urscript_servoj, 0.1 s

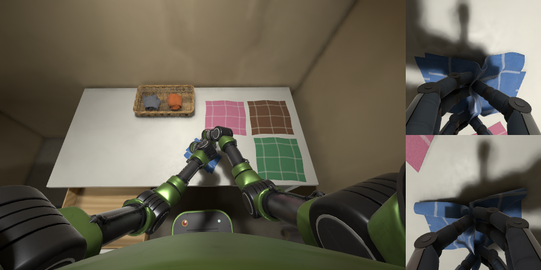R joints -15 9 65 33 -45 133, 522 -53 853, -5 5 -100, -69 -72 0, 0, tips 0 -8 142, 12 8 145, -12 7 145. L joints -39 9 65 -42 -71 -80, 468 -1 853, 6 -6 -100, 69 72 0, 0, tips 0 6 142, 12 -7 144, -12 -7 144. Torso joints 827. Base. Head -3 62. Camera 98 -4 1814, 47 -2 -88, -5 -100 0
servoj([-0.2562, 0.1617, 1.1353, 0.5711, -0.7853, 2.3158]) # right
rq_move(255) # right
set_thumb([0.000, -0.008, 0.142]) # right
set_index([0.012, 0.008, 0.145]) # right
set_middle([-0.012, 0.007, 0.145]) # right
servoj([-0.6760, 0.1575, 1.1404, -0.7320, -1.2457, -1.4012]) # left
rq_move(255) # left
set_thumb([0.000, 0.006, 0.142]) # left
set_index([0.012, -0.007, 0.144]) # left
set_middle([-0.012, -0.007, 0.144]) # left
set_torso([0.827])
set_base([0.000, 0.000, 0.0000])
set_head([-0.0522, 1.0822])

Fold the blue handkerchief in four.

servoj([-0.2557, 0.1369, 1.2362, 0.5335, -0.8507, 2.3706]) # right
set_thumb([0.000, 0.001, 0.138]) # right
set_index([0.012, 0.001, 0.142]) # right
set_middle([-0.012, 0.000, 0.142]) # right
servoj([-0.6775, 0.1294, 1.2419, -0.7198, -1.3009, -1.4493]) # left
set_thumb([0.000, -0.001, 0.138]) # left
set_index([0.012, -0.001, 0.141]) # left
set_middle([-0.012, -0.001, 0.142]) # left
set_base([0.000, 0.000, 0.0001])
